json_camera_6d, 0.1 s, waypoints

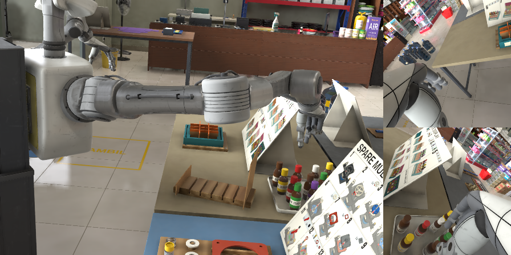R 349 42 1361, -9 93 35, 60 -23 77, 17, tips 15 27 134, 16 74 135, 7 47 80, -11 43 71. L -407 -263 1960, -8 95 32, -79 14 -60, 104, tips 9 10 133, 25 -112 135, 7 -113 135, -11 -113 131. Base. Camera 655, 7 -94 -32
{"right": {"position": [0.349, 0.042, 1.361], "rotation": [-0.795, -0.277, 0.539, 0.600, -0.233, 0.765], "gripper": 0.017, "thumb": [0.015, 0.027, 0.134], "index": [0.016, 0.074, 0.135], "middle": [0.007, 0.047, 0.080], "ring": [-0.011, 0.043, 0.071]}, "left": {"position": [-0.407, -0.263, 1.960], "rotation": [0.607, 0.296, -0.737, -0.791, 0.137, -0.596], "gripper": 0.104, "thumb": [0.009, 0.010, 0.133], "index": [0.025, -0.112, 0.135], "middle": [0.007, -0.113, 0.135], "ring": [-0.011, -0.113, 0.131]}, "base": [0.000, 0.000, 0.000]}

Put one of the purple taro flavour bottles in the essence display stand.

{"right": {"position": [0.384, 0.121, 1.339], "rotation": [-0.709, -0.284, 0.646, 0.701, -0.187, 0.688], "gripper": 0.017, "thumb": [0.015, 0.028, 0.134], "index": [0.016, 0.074, 0.135], "middle": [0.007, 0.047, 0.080], "ring": [-0.011, 0.044, 0.071]}, "left": {"position": [-0.407, -0.263, 1.961], "rotation": [0.607, 0.297, -0.737, -0.791, 0.138, -0.596], "gripper": 0.104, "thumb": [0.009, 0.010, 0.133], "index": [0.025, -0.112, 0.135], "middle": [0.007, -0.113, 0.135], "ring": [-0.011, -0.113, 0.131]}, "base": [0.000, 0.000, 0.000]}
